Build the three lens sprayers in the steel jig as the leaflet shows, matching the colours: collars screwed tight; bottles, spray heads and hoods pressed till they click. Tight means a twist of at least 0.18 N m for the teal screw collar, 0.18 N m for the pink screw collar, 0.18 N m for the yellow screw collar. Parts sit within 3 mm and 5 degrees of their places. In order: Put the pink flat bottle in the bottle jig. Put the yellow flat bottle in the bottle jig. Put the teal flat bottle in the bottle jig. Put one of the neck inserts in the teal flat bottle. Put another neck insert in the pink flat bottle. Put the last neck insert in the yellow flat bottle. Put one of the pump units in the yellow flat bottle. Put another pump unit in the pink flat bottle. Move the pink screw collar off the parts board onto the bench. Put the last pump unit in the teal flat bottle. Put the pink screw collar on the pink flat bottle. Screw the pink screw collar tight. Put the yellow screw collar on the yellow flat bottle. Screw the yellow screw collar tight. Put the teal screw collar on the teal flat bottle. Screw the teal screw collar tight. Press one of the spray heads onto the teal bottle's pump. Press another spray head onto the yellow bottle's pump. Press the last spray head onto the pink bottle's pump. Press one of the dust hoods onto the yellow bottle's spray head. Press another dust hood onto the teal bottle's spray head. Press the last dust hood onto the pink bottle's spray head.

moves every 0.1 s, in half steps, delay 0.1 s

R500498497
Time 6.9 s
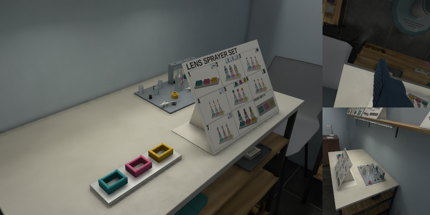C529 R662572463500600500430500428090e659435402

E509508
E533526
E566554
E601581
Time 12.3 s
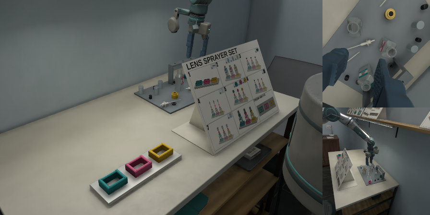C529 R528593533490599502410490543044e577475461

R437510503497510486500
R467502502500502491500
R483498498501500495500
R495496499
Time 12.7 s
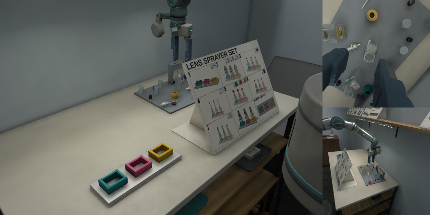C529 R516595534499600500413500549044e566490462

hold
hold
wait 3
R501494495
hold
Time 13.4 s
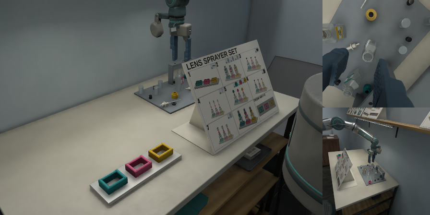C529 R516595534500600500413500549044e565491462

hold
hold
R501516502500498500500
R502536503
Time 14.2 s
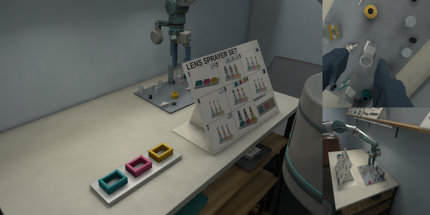C529 R516605535500600500413500549044e564499464

R503554496
R502548495
R502534495
R504518495
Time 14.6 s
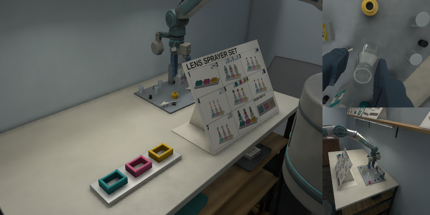C529 R516617535500600500413500549044e564507465

hold
hold
hold
R501496497500500500476
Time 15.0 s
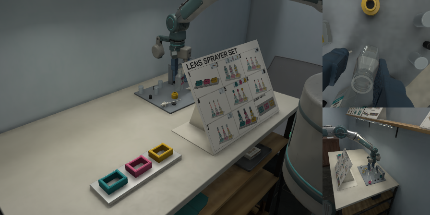C529 R517619535500600500413500549044e564509466

hold
hold
R500498496
hold
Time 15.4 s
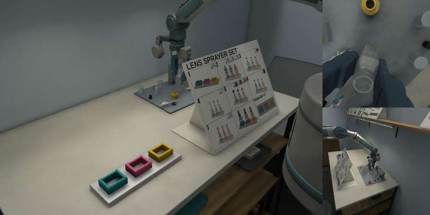C529 R517619535500600500413500549029e564509466

hold
R499474494
R497452483
R488442450500502500500
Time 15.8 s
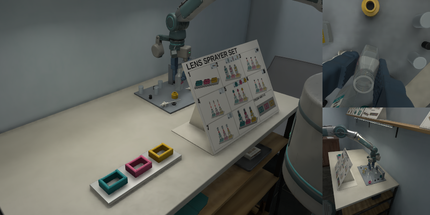C529 R516617535500600500413500549028e564508465

R478456409500504500500
R468472380499506498500
R468484370499508498500
R469490370499508498500
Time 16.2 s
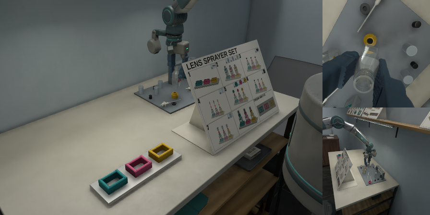C529 R512610516500600501414500552028e561490458

R468490369498508501500
R468492368498508501500
R469492369497508499500
R468492372499506498500
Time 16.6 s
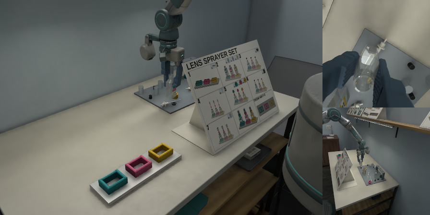C529 R505608490500600501418499557028e555477446

R466492372500506500500
R468492370498508501500
R469492369497508500500
R468492371497508500500
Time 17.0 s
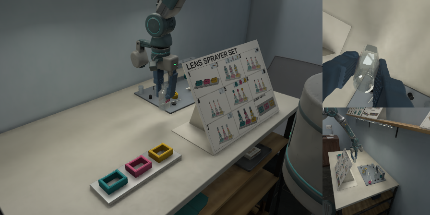C529 R499607464500600501421499561028e549469432

R467494371498508501500
R469492371498508501500
R469492372498508501500
R467492373500506500500
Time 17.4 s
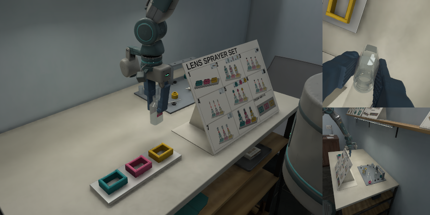C529 R492606438500600501424500565028e543465417

R469490373500506500500
R471492375497508500500
R473492384497508500500
R480494409
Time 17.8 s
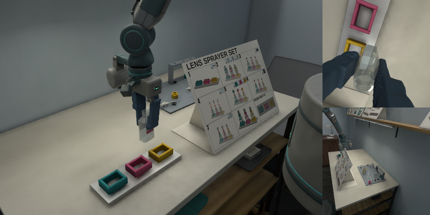C529 R485605413501600501428500569028e539463402

R485494436499504501500
R493496465
R497496480
hold
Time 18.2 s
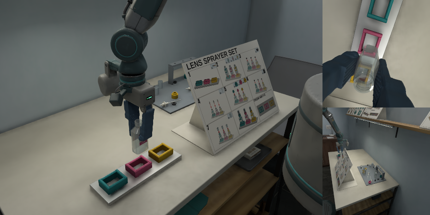C529 R482605401500600501430500571028e537463393

hold
hold
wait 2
R504498501
hold
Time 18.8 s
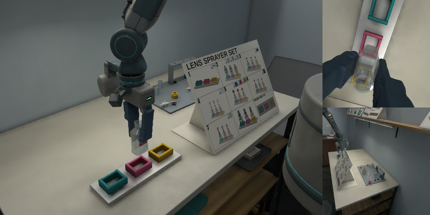C529 R482605400500600500429500571029e537463393

R503498503
hold
hold
hold
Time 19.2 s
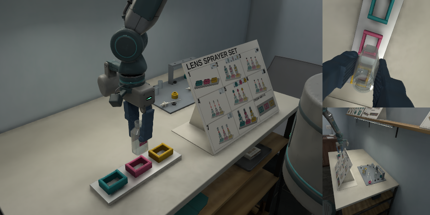C529 R482605401500600500429500571029e537463393

R499512490
R496526482500502503500
R496534482
R499530490
R500526497
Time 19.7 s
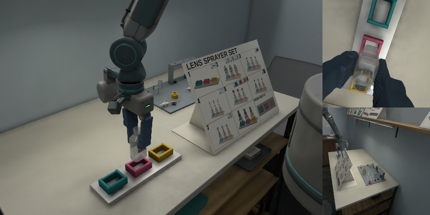C529 R481610398500600501430499572029e535466392

R503522500
R503522500499500501500
R503524500
R503526500
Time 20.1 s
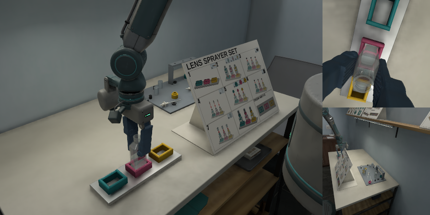C529 R481615398499600500430499571029e532470392

R503526500
R503518500
R503520500
hold
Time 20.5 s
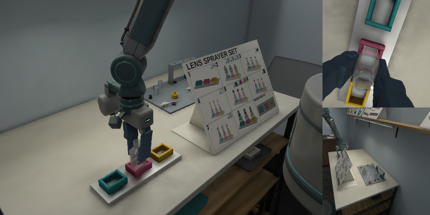C529 R481619398499600499430500571029e531474392

hold
R503510500
R503500500
R503494500
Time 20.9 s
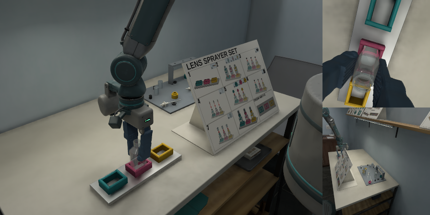C529 R481619398499600499430500571029e531474392

R503492500
R503490500
hold
hold
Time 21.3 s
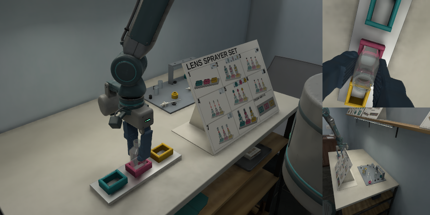C529 R481619398499600499430500571029e531473392

R503494500
R503496500501500501515
hold
hold
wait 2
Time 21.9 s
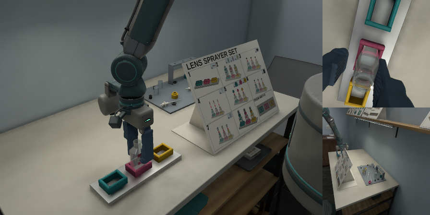C529 R481618398499600499430500571044e531473392

R501498501
R501494501
R500476503
R501454501
R503438503
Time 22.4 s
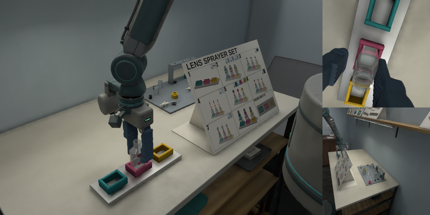C529 R480617398499600500430499571044e532472392

R506434506
R510434532500496500500
R516440563501492499500
R526460599501488499500
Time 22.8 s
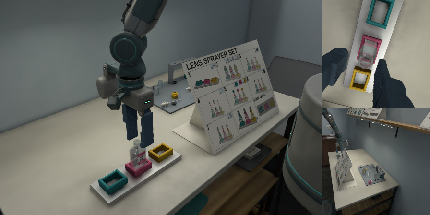C529 R481605400498600500429499571044e537463393

R529480616500484500500
R533492627500482500500
R532492628502482499500
R534492627502484499500
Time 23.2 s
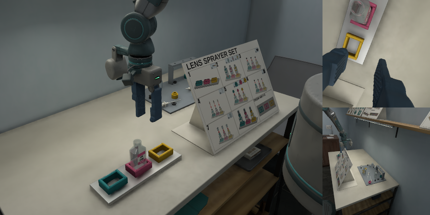C529 R486600422498600499422499563044e543460406

R534492625502484499500
R540492624502484499500
R545494624502482499500
R549494623502482499500
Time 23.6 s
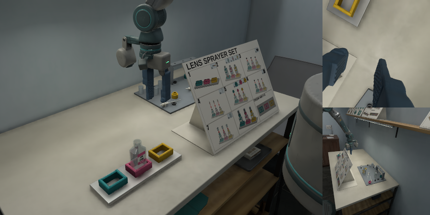C529 R493598448499600499415500553044e547461420

R554492619502484499500
R559492616503484501500
R567492614502484499500
R572492610502482499500
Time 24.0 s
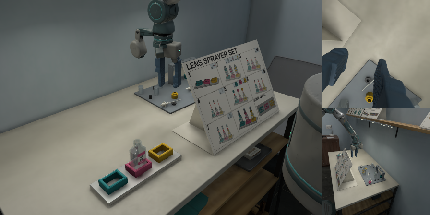C529 R503597472500600500410500543044e554463433

R574492610502484499500
R575494606500484500500
R575494607500484500500
R574494602502484499500
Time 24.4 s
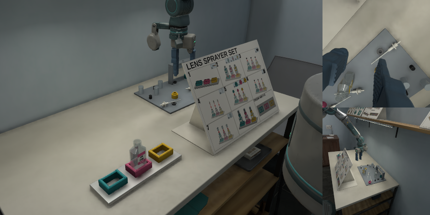C529 R517596495500600500405500531044e563465445

R570492594502484499500
R555492574502488499500
R537494553502492500500
R520498528
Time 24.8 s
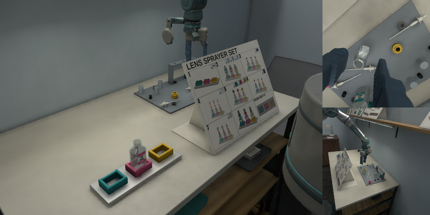C529 R531595514499600499402499521044e572469454

R511496512502498498500
R505496503
hold
hold
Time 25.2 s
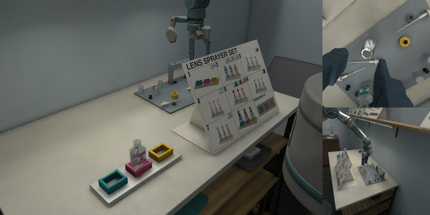C529 R534595518500600500402500519044e573470456

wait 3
R499496494
hold
R499498494
R499498496
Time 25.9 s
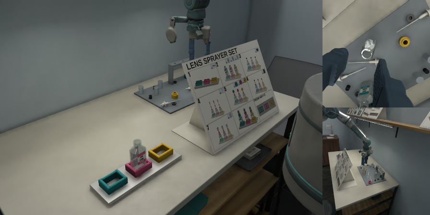C529 R534595518500600500402500519044e573470456

hold
hold
R502516498
R504536497
R506554497
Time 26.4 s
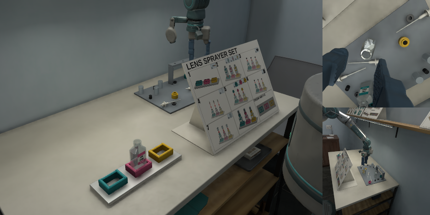C529 R533596518500600500402500519044e573471456

R504558497
R503560495
R501558496
R502554498
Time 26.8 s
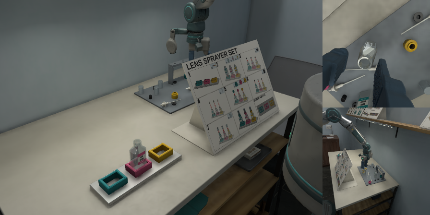C529 R534608518501600500402501519044e571478460

R502548498
R504534497
R504518497
R504504497
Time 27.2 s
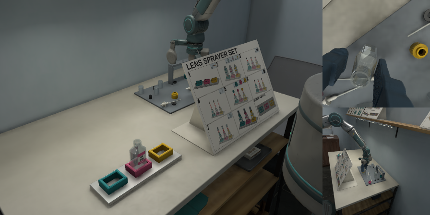C529 R534619518501600500402501519044e569485462

hold
hold
R500498498500500502476
hold
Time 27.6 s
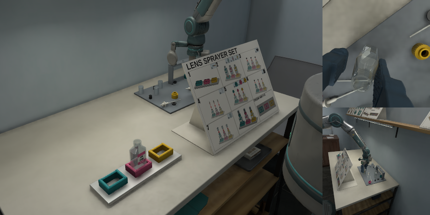C529 R535620518500600500402500519044e570486462

hold
hold
hold
hold
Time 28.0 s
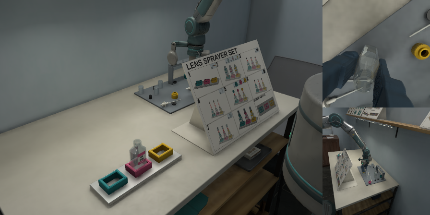C529 R535620518500600500402500519029e570486463

R499472494500500498500
R495450487499498496500
R479446453496492489500
R461466414490488480500
R444486390494494479500
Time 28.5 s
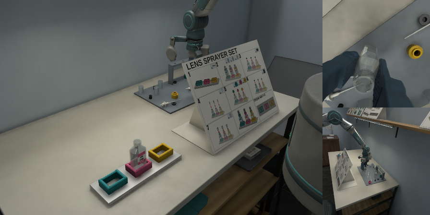C529 R533613515502600499401503517029e569480459

R438500384502502484500
R435504384513512494500
R434504385525518502500
R433504386531526513490
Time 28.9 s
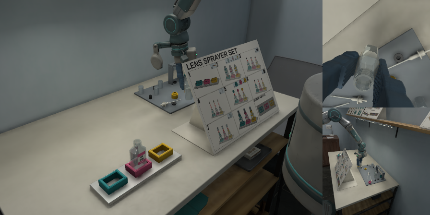C529 R521612492514599500403514518028e556477447

R432504388531532518500
R434500385521538517500
R438498382512544515500
R451490377494546511500
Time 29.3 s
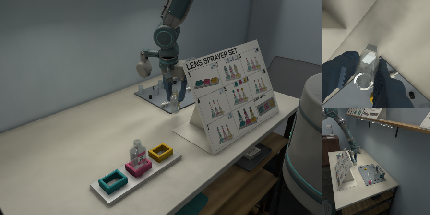C529 R508613470507598518408499539028e547470430

R465482371479544507500
R479476368475536506500
R487476367480526507500
R494474369485516507500
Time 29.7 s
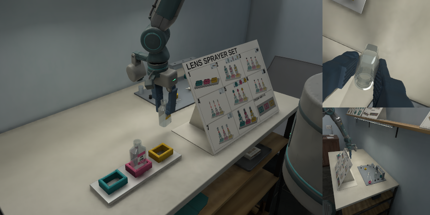C529 R499610441505600507425499566028e542464414

R497476378490510507500
R499480404491506505500
R501486432496504504500
R501490462
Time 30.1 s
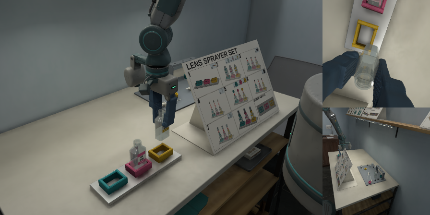C529 R498607420501600502429499570028e542460405

R503492480497502500500
hold
R501496499499500501500
hold
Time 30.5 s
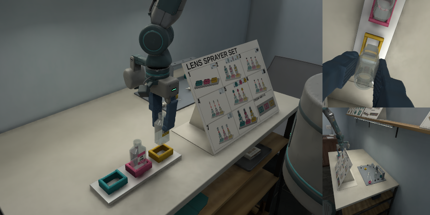C529 R498606414501600500430500571028e543458402

R503498500
hold
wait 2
R506498503
hold
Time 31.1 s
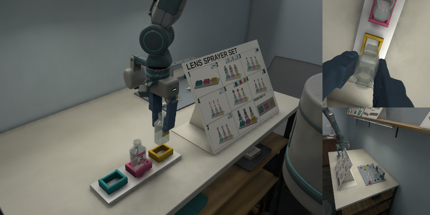C529 R498606414500600500430500571029e543458402

hold
R501496501
hold
hold
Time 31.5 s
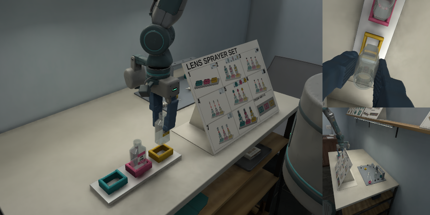C529 R498606415500600500430500571029e543458403

R499512493499502499500
R496526487496504496500
R497534489
R501530496
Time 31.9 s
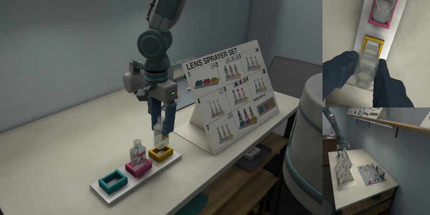C529 R497609413502600499431503572029e541461403

R503528500
R504528498
R504530498
R504528498
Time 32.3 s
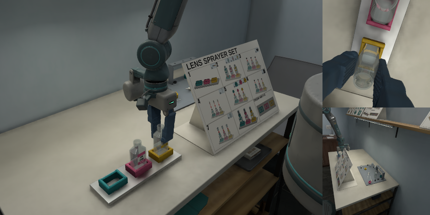C529 R497616413501600499431502572029e538466403

R503522500
R504520498
hold
hold
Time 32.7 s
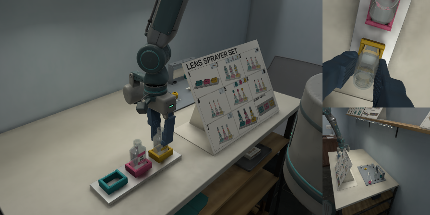C529 R497617413502600498431502572029e536468404

R506510500
R506500500
R504496498
R504492498
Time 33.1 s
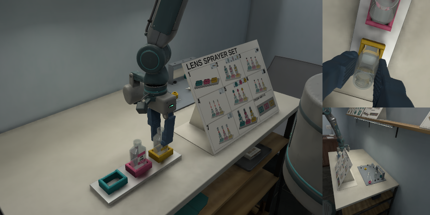C529 R497617413502600498431502572029e536468404

hold
hold
R504494501
R504496501500500500515
hold
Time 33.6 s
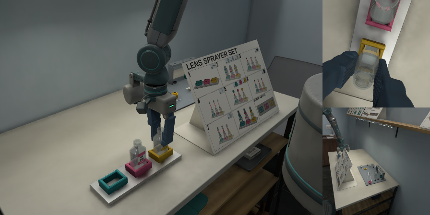C529 R497617413502600498431502572029e536467404

hold
R504498498
R504498498
R503496500
R501492501
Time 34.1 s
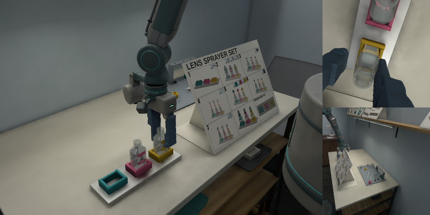C529 R497617413502600499431502572044e536467404

R501474501
R501452501
R502434504
R505430513497500497514
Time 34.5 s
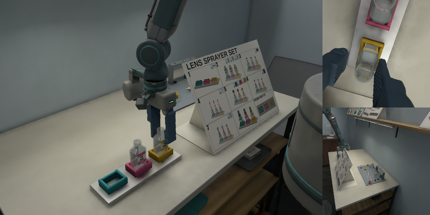C529 R497613413502600499431502572044e538464403

R513438548493496490500
R519454587485490483500
R524476618481488479500
R526490629480486477500
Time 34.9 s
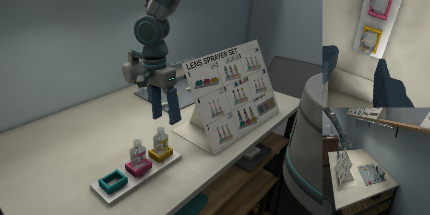C529 R498601422507600494429509570058e544459408

R527496631484482483500
R527494632485478489500
R526494632492474499500
R525496635499468511500
